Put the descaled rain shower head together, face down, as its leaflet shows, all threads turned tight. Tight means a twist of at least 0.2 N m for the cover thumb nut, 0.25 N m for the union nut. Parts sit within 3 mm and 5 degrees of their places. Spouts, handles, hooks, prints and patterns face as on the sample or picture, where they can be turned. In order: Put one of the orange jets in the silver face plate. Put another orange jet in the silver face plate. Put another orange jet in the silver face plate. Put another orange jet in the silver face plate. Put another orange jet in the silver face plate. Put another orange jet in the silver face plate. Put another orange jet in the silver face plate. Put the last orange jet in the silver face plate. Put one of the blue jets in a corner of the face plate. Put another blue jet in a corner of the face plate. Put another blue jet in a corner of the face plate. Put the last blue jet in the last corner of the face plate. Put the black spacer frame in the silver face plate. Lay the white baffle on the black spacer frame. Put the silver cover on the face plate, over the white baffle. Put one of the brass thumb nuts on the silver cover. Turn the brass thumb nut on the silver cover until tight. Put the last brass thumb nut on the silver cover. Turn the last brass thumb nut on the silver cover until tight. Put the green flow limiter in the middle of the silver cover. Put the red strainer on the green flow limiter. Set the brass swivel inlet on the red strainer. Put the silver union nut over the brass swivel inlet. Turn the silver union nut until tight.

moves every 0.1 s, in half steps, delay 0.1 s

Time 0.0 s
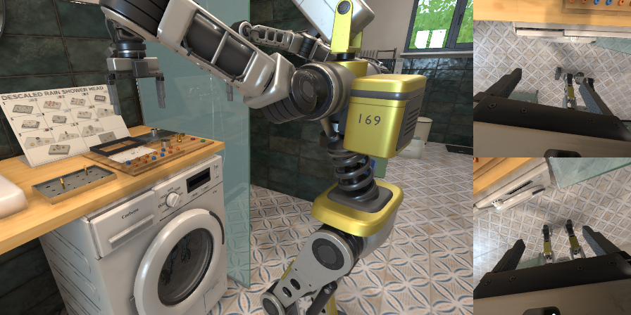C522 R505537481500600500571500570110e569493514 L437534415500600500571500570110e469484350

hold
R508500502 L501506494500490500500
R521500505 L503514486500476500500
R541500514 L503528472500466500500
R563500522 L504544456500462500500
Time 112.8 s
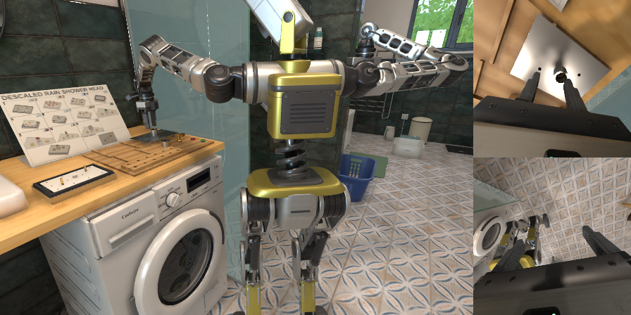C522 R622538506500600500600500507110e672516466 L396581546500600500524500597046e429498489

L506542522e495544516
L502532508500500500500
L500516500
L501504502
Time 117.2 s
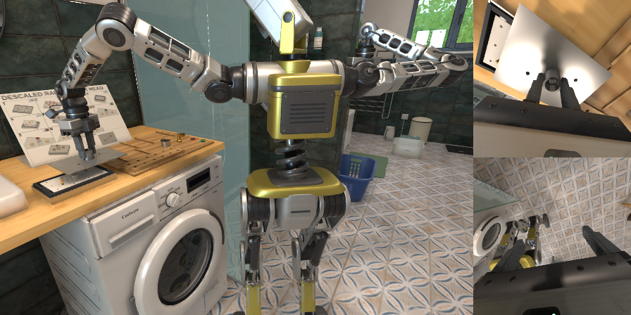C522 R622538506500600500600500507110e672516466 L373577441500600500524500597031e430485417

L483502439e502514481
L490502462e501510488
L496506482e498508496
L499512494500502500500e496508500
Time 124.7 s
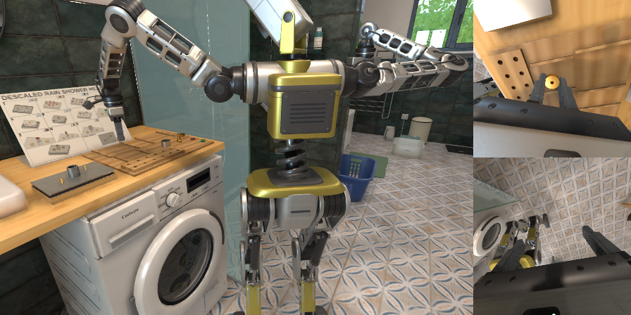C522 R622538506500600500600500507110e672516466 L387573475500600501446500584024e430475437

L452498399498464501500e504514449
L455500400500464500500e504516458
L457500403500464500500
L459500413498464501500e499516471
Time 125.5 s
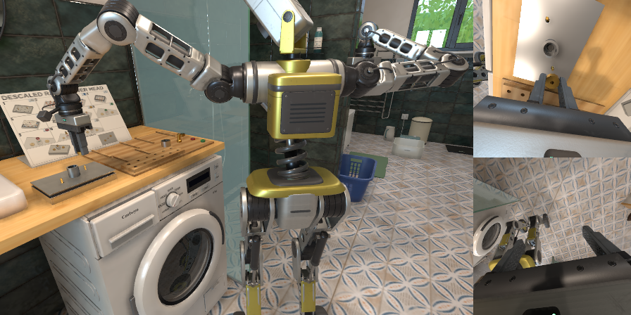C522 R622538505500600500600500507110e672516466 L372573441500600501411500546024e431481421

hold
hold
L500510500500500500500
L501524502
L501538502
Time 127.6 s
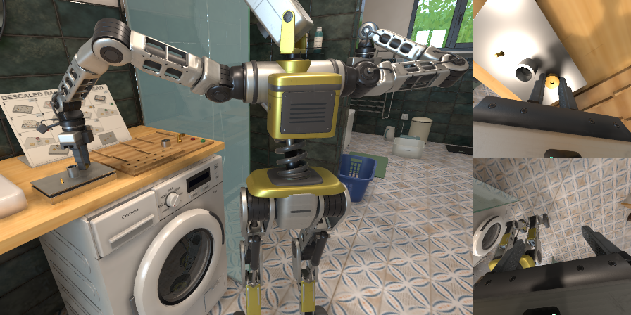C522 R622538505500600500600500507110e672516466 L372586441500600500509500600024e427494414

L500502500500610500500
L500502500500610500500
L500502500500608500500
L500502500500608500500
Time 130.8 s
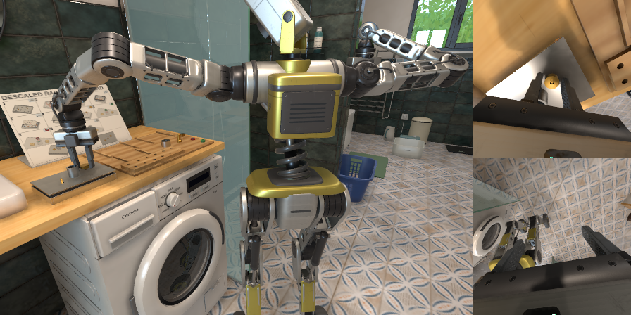C522 R622538506500600500600500507110e672516466 L372586441500600500597500524035e428500409

L500500500500390500500
L500500500500390500500
L500500500500392500500
L500500500500392500500e498476523
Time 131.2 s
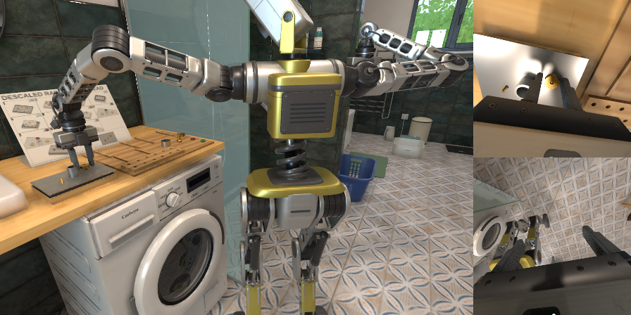C522 R622538506500600500600500507110e672516466 L372586441500600500541500591035e427495413

L500500500500390500500
L500500500500390500500
L500498500500390500500
L500500500500390500500
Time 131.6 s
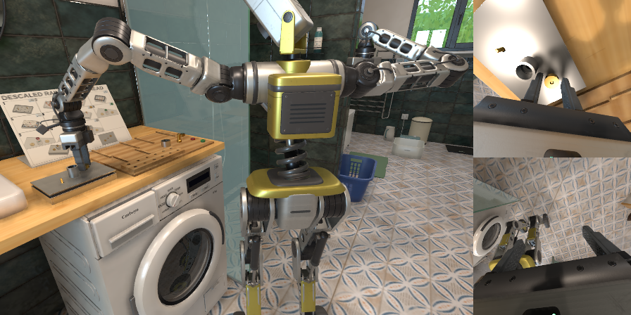C522 R622538506500600500600500507110e672516466 L372586441500600500462500593035e427491418

L500500500500390500500
L500500500500392500500
L500500500500392500500
L500500500500390500500e499490516
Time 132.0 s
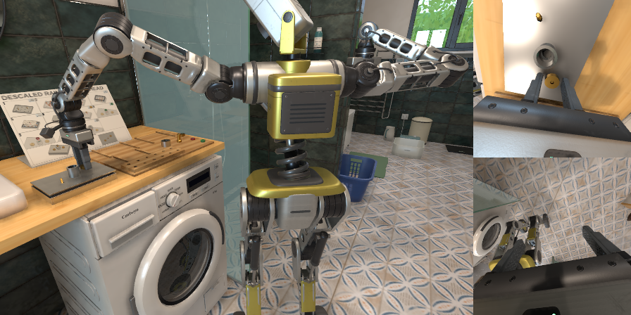C522 R622538506500600500600500507110e672516466 L372586441500600500411500546035e426488422

L500500500501390502500e500496504
L500500500501398502500e502500495
L500500500500436500500
L500500500500476500500
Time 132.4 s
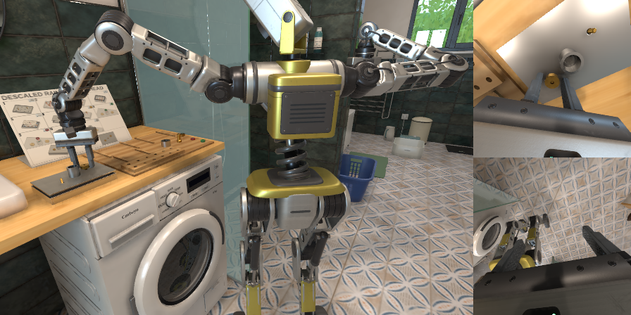C522 R622538506500600500600500507110e672516466 L372586441500600500405500470035e426487424

hold
L500500500500500500500
L500500500500500500465
L500500500500502500500
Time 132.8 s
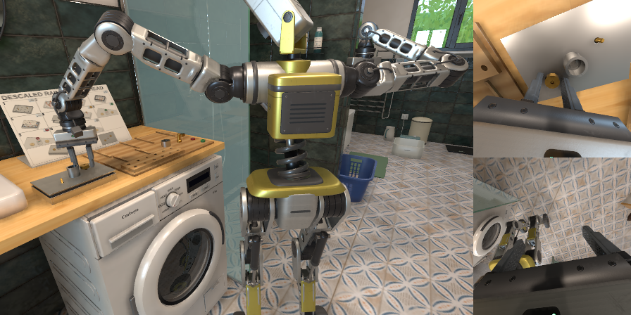C522 R622538506500600500600500507110e672516466 L372586441500600500408500460034e426487424

L500500500500510500500
L500500500500546500500
L500500500500584500500
L500500500500604500500
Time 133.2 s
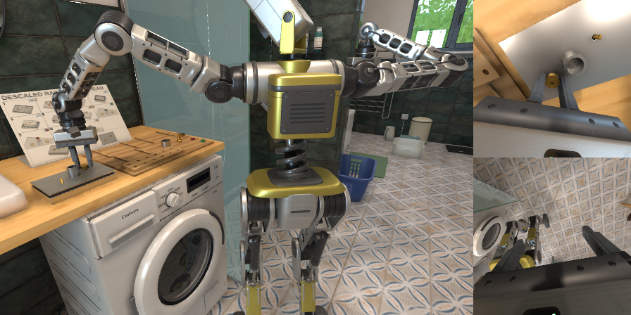C522 R622538506500600500600500507110e672516466 L372586441500600500402500481026e427488421

L500500500500608500500
L500500500500608500500
L500500500500608500500
L500500500500610500500
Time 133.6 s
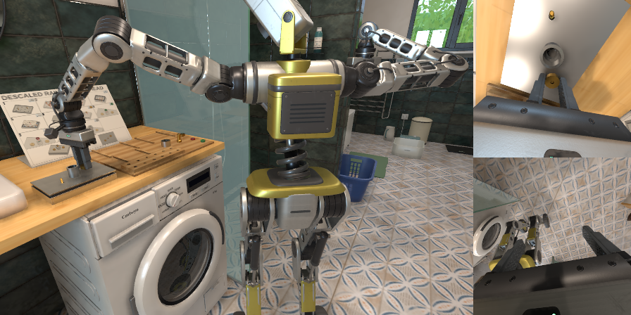C522 R622538506500600500600500507110e672516466 L372586441500600500412500548026e427492417

L500500500500610500500
L500500500500610500500
L500500500500610500500
L500500500500610500500
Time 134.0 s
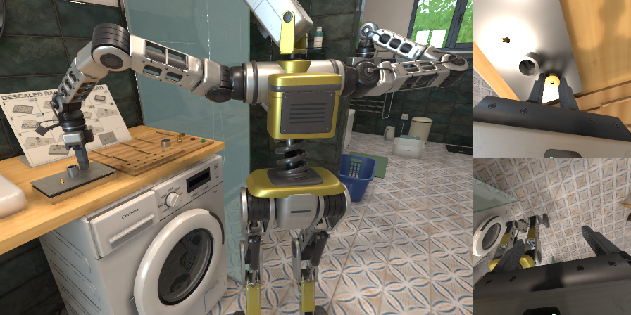C522 R622538506500600500600500507110e672516466 L372586441500600500484500599026e428497411

L498500501500608500500
L498500501500608500500
L498500501500610500500
L498500501500610500500
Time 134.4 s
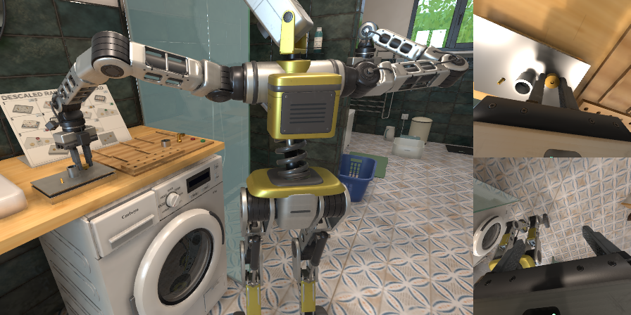C522 R622538506500600500600500507110e672516466 L372586441501600500551500586026e428500409

L498500501501610502500
L499500503501610502500
L501500502500610500500
L501500502500610500500
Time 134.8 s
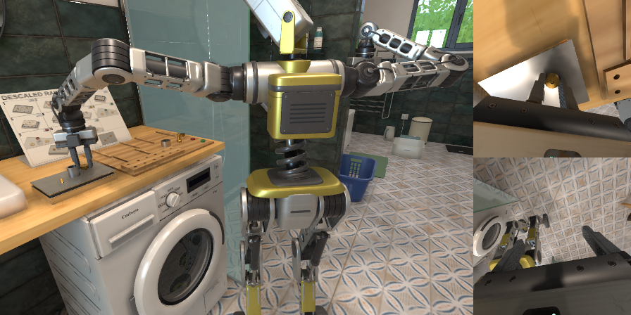C522 R622538506500600500600500507110e672516466 L372586441500600500597500522026e429504406

L501500502500610500500
L501500502500610500500
L501500502500610500500
L501500502500610500500
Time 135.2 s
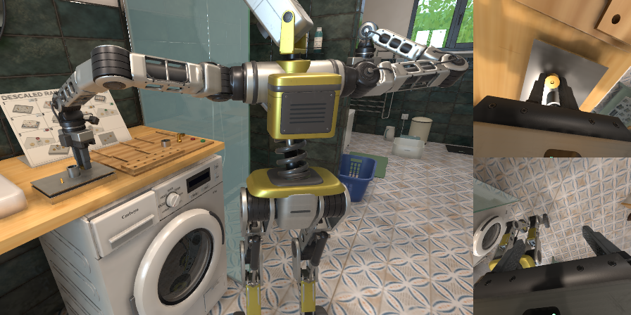C522 R622538505500600500600500507110e672516466 L372586441500600500578500437026e429508404

L501500502500610500500
L501500502500610500500
L501500502500602500500
L501500502500564500500
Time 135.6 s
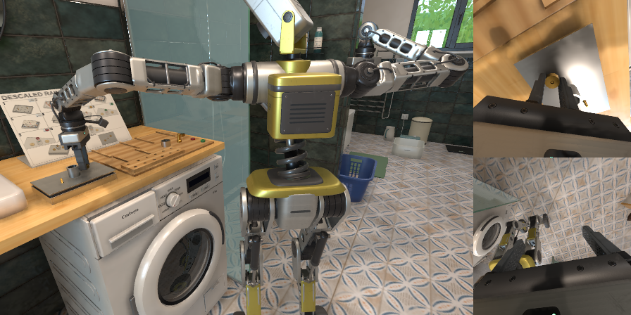C522 R622538505500600500600500507110e672516466 L372586441500600500519500402026e429510403

L500500500500524500500
hold
hold
L501500502500498500510
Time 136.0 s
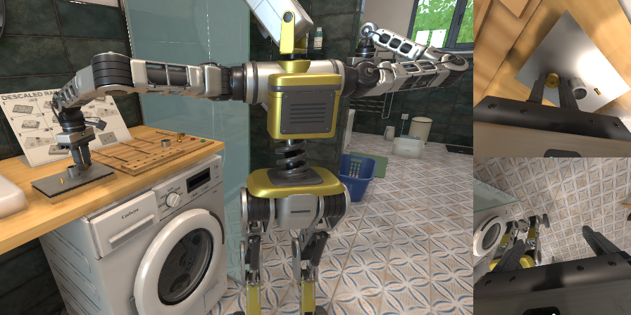C522 R622538506500600500600500507110e672516466 L372586441500600500490500401026e429511403

L501500502500490500500
L500500500500456500500
L499500498500416500500
L499500498500396500500
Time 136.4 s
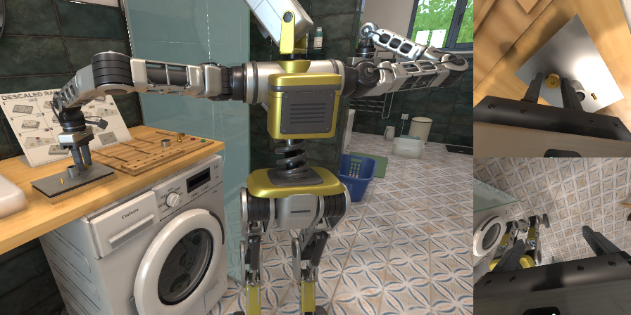C522 R622538506500600500600500507110e672516466 L372586441500600500512500401036e429510403

L500500500500392500500
L500500500500390500500
L500500500500390500500
L500500500500390500500
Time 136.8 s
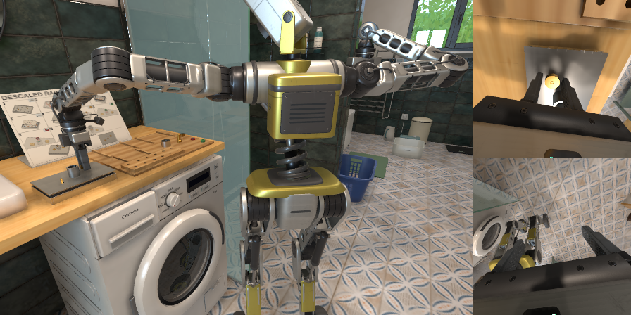C522 R622538506500600500600500507110e672516466 L372586441500600500579500439036e429507405

L501500502500390500500
L500500500500390500500
L500500500500390500500
L500500500500390500500
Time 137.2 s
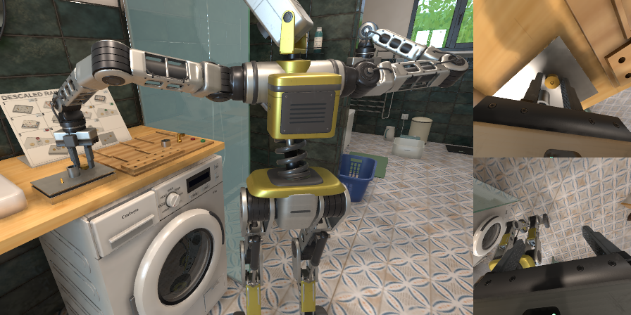C522 R622538506500600500600500507110e672516466 L372586441500600500599500515036e429504406

L500500500500390500500
L500500500500392500500
L500500500500392500500
L500500500500390500500
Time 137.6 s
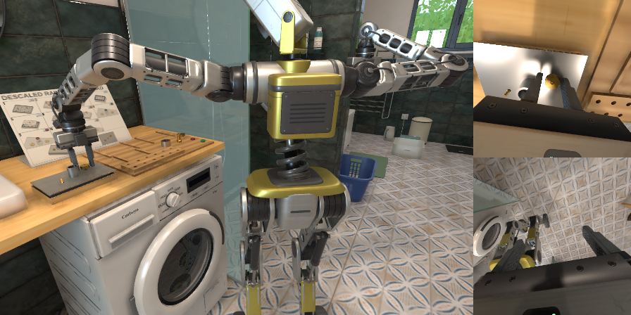C522 R622538506500600500600500507110e672516466 L372586441500600500558500582036e428501408

L500498500500390500500
L500498500500390500500
L500500500500390500500
L500502500500390500500
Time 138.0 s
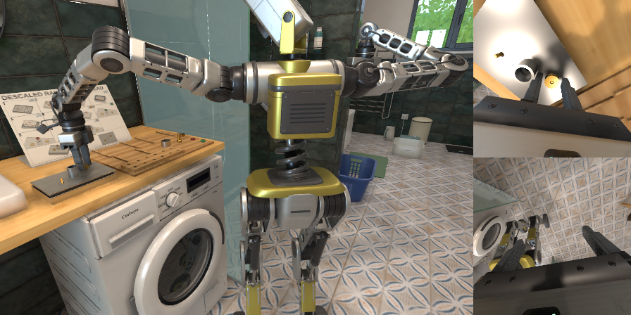C522 R622538506500600500600500507110e672516466 L372586441501600500471500596036e427496412

L500500500500390500500
L500500500500390500500
L500500500500390500500
L500500500500392500500
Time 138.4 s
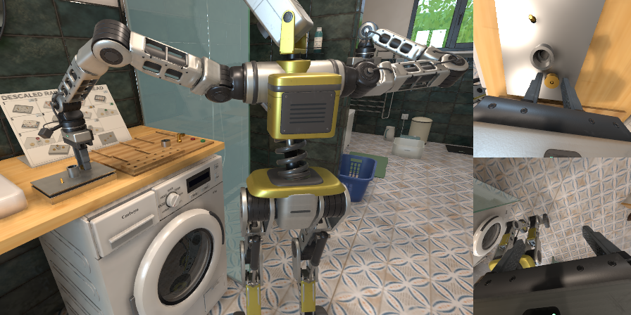C522 R622538506500600500600500507110e672516466 L372586441500600500411500545036e427492416

L500500500500392500500
L500500500500390500500
L500500500500398500500
L500500500500436500500
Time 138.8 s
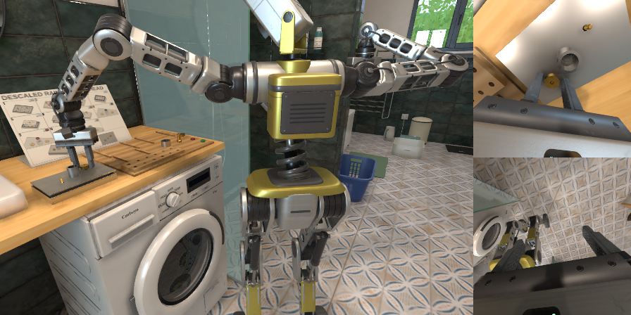C522 R622538506500600500600500507110e672516466 L372586441500600500405500469036e426489421

L501500502500476500500
hold
L500500500
L499500498500500500464
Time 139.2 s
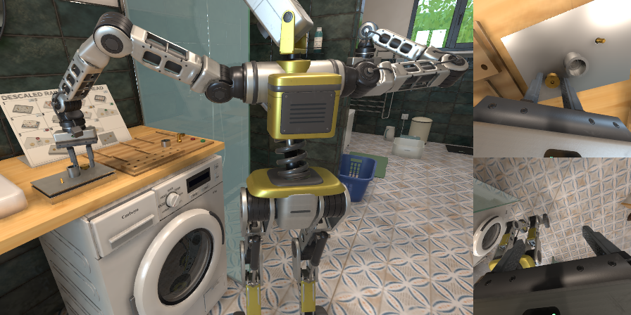C522 R622538506500600500600500507110e672516466 L372586441500600500409500459036e426488422

L500500500500502500500
L500500500500510500500
L500500500500546500500
L500500500500584500500e503510483
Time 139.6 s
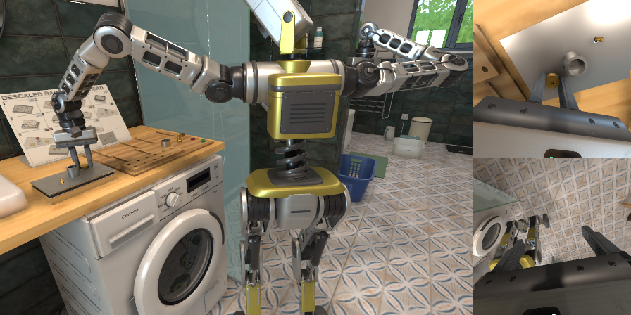C522 R622538506500600500600500507110e672516466 L372586441500600500406500465025e426488422

L500500500500604500500
L500500500500610500500
L500500500500610500500
L500500500501610502500
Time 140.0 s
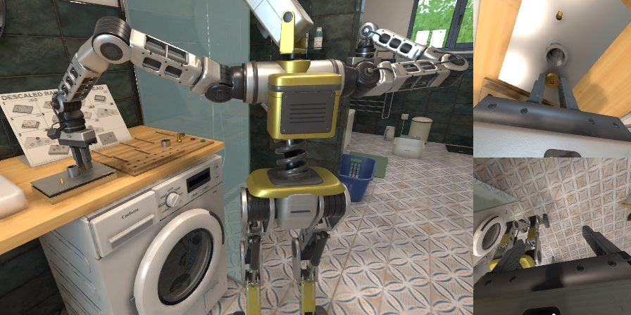C522 R622538506500600500600500507110e672516466 L372586441500600500408500539025e427491417

L500500500500610500500
L500500500500610500500
L500500500500610500500
L500500500500610500500
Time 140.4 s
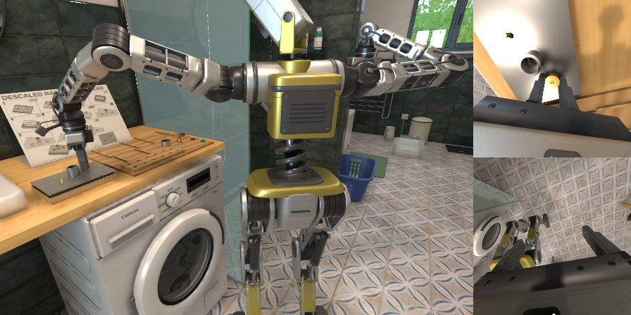C522 R622538506500600500600500507110e672516466 L372586441500600500474500597025e428497411

L500500500500610500500
L500500500500610500500
L498500501500612500500
L498500501500612500500
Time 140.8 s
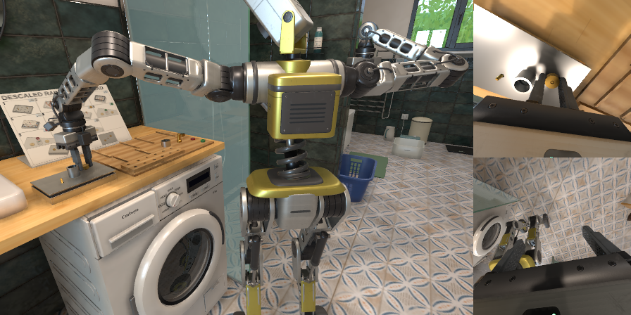C522 R622538506500600500600500507110e672516466 L372586441500600500552500585025e428501408

L498500501500610500500
L500500500500610500500
L501500502500610500500
L501500502500610500500
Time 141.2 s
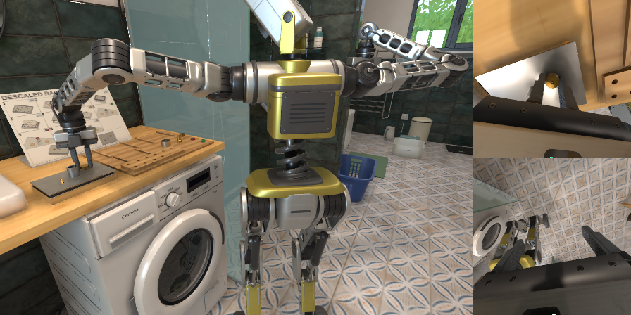C522 R622538506500600500600500507110e672516466 L372586441500600500598500521025e429505406

L501500502500610500500
L501500502500612500500
L501500502500612500500
L501500502500610500500
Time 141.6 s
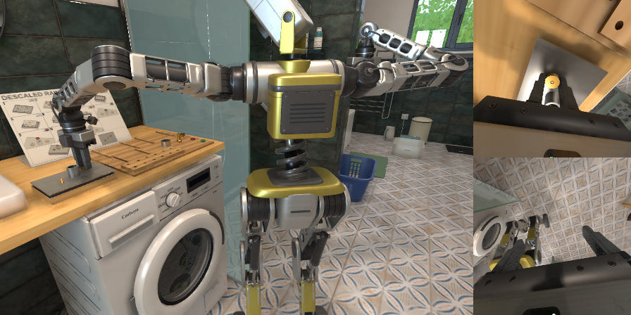C522 R622538505500600500600500507110e672516466 L372586441500600500588500452025e429507405

L501500502500610500500
L501500502500610500500
L501500502500610500500
L501500502500604500500
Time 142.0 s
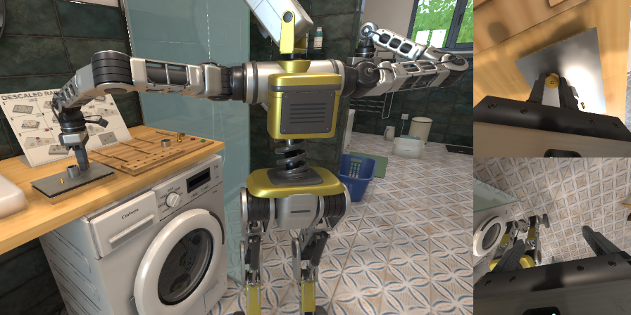C522 R622538505500600500600500507110e672516466 L372586441500600500516500401025e429510403

L501500502500566500500
L500500500500526500500
hold
hold
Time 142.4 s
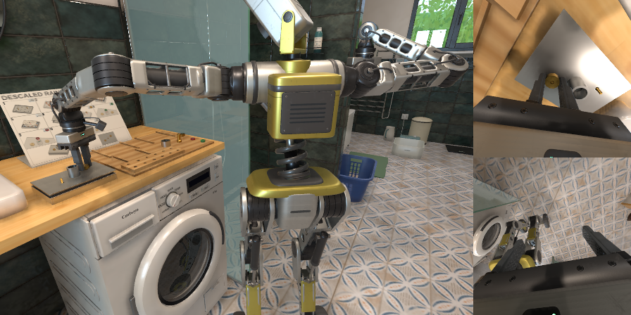C522 R622538506500600500600500507110e672516466 L372586441500600500486500401025e430511403

L501500502500498500510
L501500502500490500500
L500500500500454500500
L499500498500416500500
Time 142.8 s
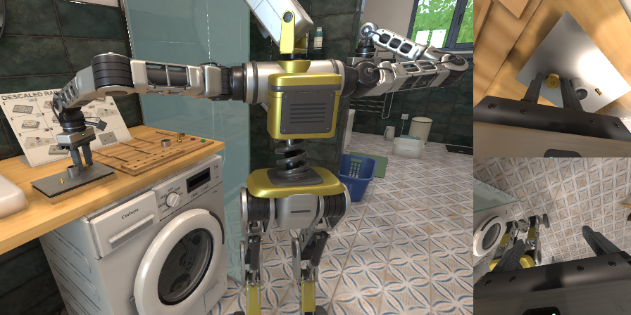C522 R622538506500600500600500507110e672516466 L372586441500600500500500400035e429511403

L499500498500396500500
L500500500500392500500
L500500500500390500500
L500500500500390500500
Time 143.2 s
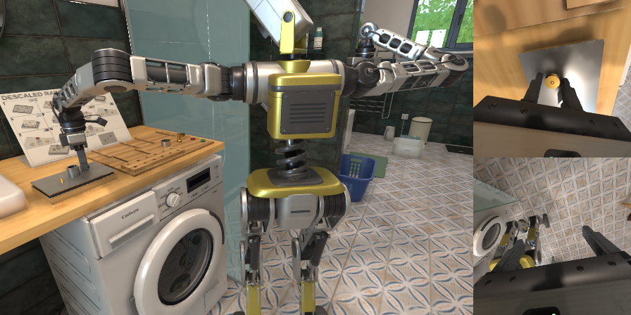C522 R622538506500600500600500507110e672516466 L372586441500600500563500422035e429509404

L500500500500390500500
L500500500500390500500
L501500502502390499500
L500500500502390499500
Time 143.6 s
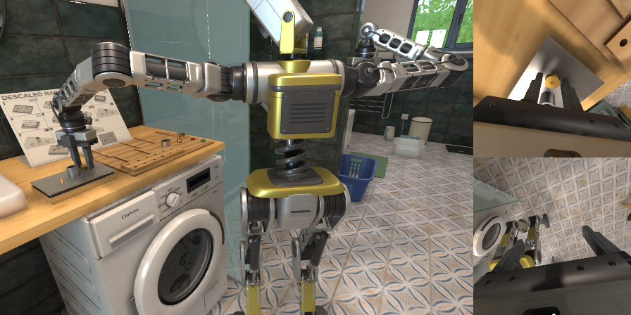C522 R622538506500600500600500507110e672516466 L372586441500600500600500502035e429505406

L500500500500390500500
L500500500500390500500
L501500502500390500500
L500500500500390500500
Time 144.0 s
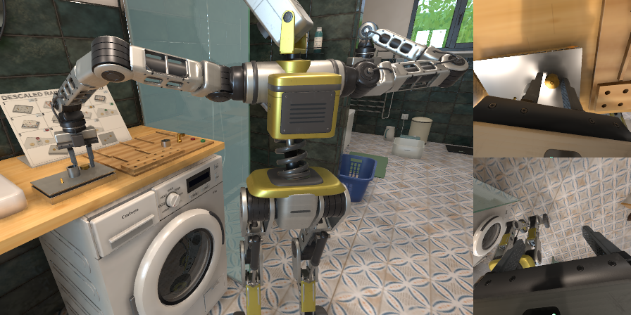C522 R622538506500600500600500507110e672516466 L372586441500600500575500566035e428502407

L500500500500392500500
L500500500500390500500
L500500500500390500500
L500500500500390500500
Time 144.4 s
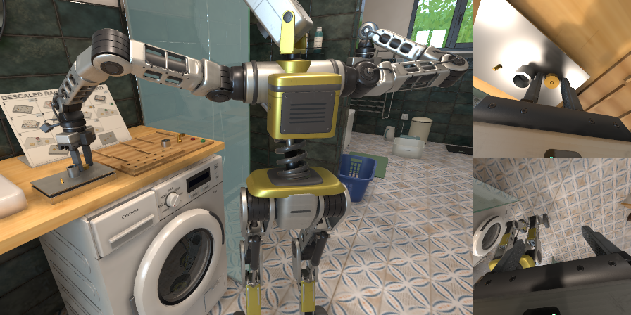C522 R622538506500600500600500507110e672516466 L372586441500600500494500600035e428498411

L500498500500390500500
L500498500500390500500
L500500500500392500500
L500500500501392502500
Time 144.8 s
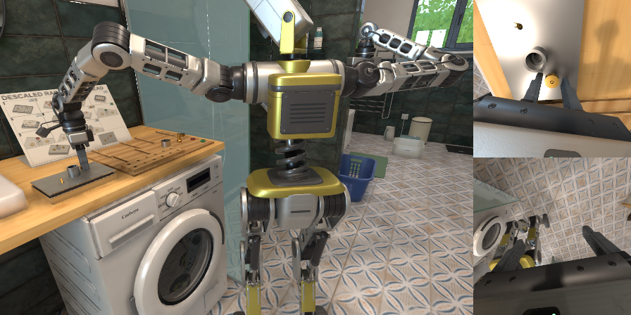C522 R622538506500600500600500507110e672516466 L372586441500600500424500565035e427494415

L500500500501390502500
L500500500500390500500
L500500500502390499500
L500500500500398500500
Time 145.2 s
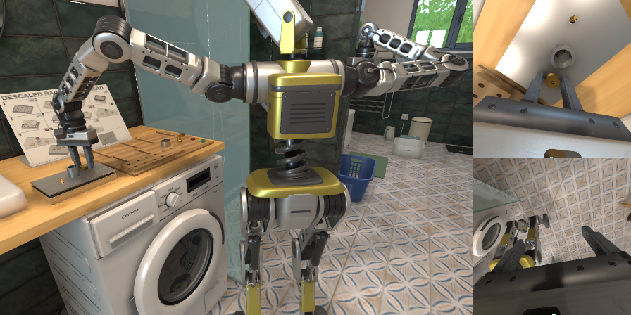C522 R622538506500600500600500507110e672516466 L372586441500600500400500500035e427491418

L500500500500436500500
L500500500500476500500
hold
hold
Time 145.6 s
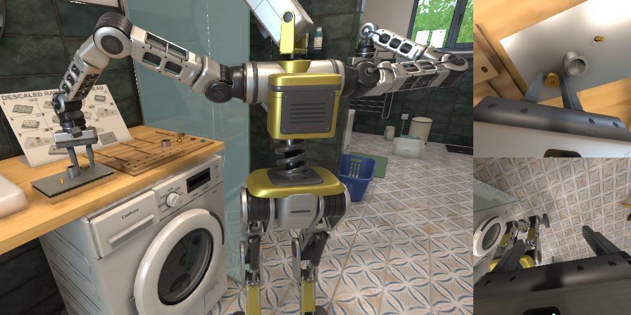C522 R622538506500600500600500507110e672516466 L372586441500600500408500462035e426488421

L500500500500502500465
L500500500500510500500
L500500500500546500500
L500500500500584500500
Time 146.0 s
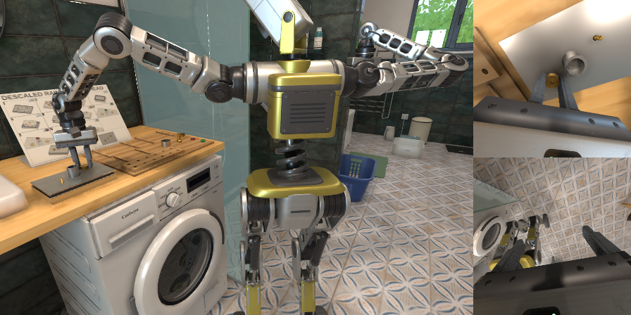C522 R622538506500600500600500507110e672516466 L372586441500600500405500468024e426489421

L500500500500604500500
L500500500500610500500
L500500500500610500500
L500500500500610500500
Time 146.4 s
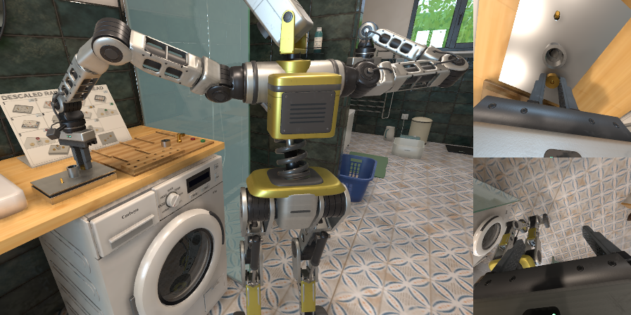C522 R622538506500600500600500507110e672516466 L372586441500600500414500551024e427493415

L500500500500610500500
L500500500500610500500
L500500500500610500500
L500500500500610500500
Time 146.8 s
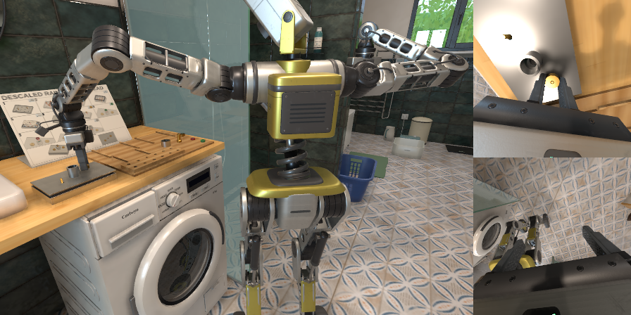C522 R622538506500600500600500507110e672516466 L372586441500600500477500597024e428498410

L500500500500610500500
L500500500500610500500
L500500500500610500500
L500500500500610500500
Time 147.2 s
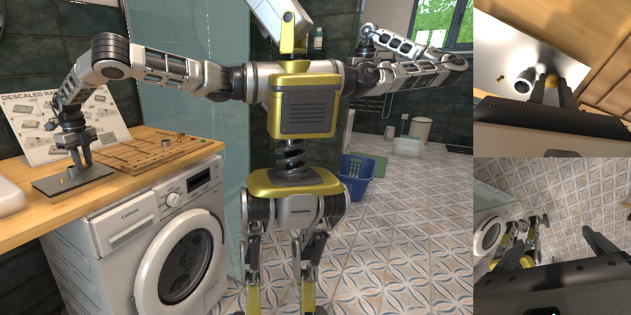C522 R622538506500600500600500507110e672516466 L372586441500600500555500584024e428502407

L500500500500610500500
L500500500500610500500
L500500500500610500500
L501500502500610500500
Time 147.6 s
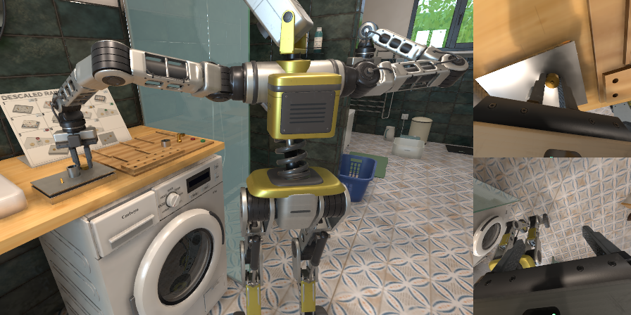C522 R622538506500600500600500507110e672516466 L372586441500600500598500519024e429505405

L501500502500610500500
L501500502500610500500
L501500502500610500500
L501500502500610500500
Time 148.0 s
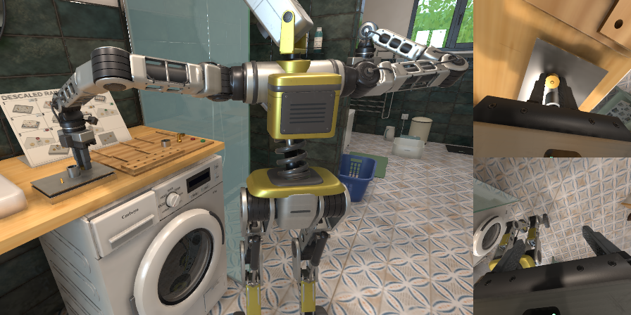C522 R622538505500600500600500507110e672516466 L372586441500600500587500451024e429508404

L501500502500612500500
L501500502500612500500
L501500502500610500500
L501500502500602500500
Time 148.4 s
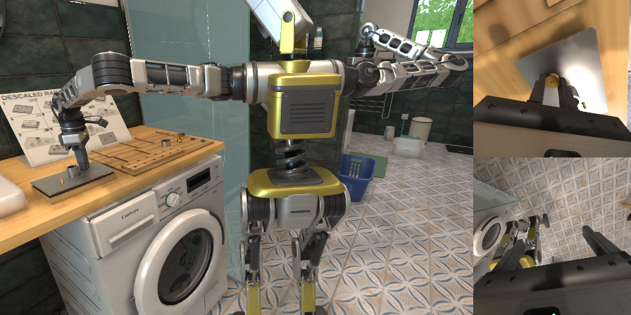C522 R622538505500600500600500507110e672516466 L372586441500600500514500401024e429511403

L500500500500566500500
hold
hold
L501500502500500500500
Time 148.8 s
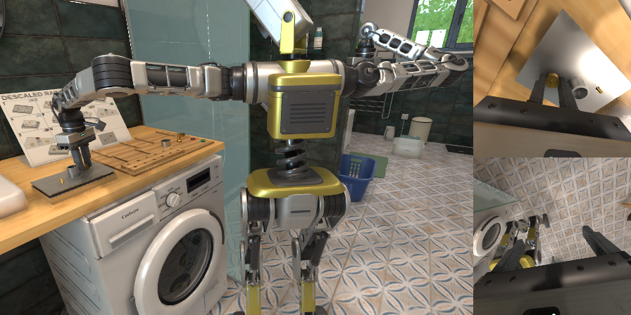C522 R622538506500600500600500507110e672516466 L372586441500600500485500401024e429511403

L501500502500500500511
L500500500500498500500
L500500500500490500500
L500500500500456500500
L500500500500418500500
